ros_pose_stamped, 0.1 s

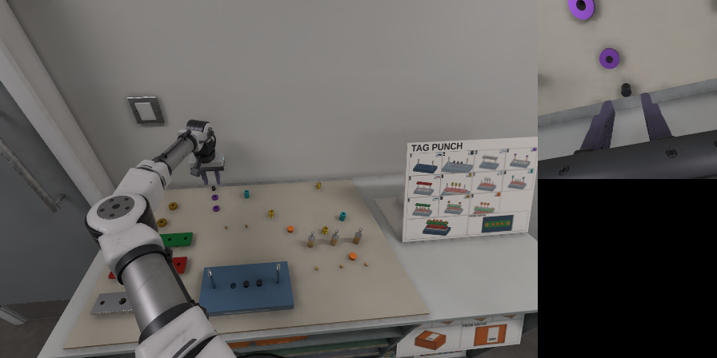R 916 150 933, 16 0 -99, 0 100 0, 34. Base. Head -5 39. Camera 255 -7 1462, 78 -7 -63, -8 -100 0
pose: {position: {x: 0.9162, y: 0.1502, z: 0.9333}, orientation: {x: 0.002, y: 0.997, z: -0.001, w: 0.079}}
gripper: {position: 0.0344}
base: {forward: 0.0000, left: 0.0000, turn_left: 0.000}
head: {pan: -0.084, tilt: 0.679}

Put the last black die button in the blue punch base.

pose: {position: {x: 0.9158, y: 0.1507, z: 0.9309}, orientation: {x: 0.003, y: 0.997, z: 0.000, w: 0.081}}
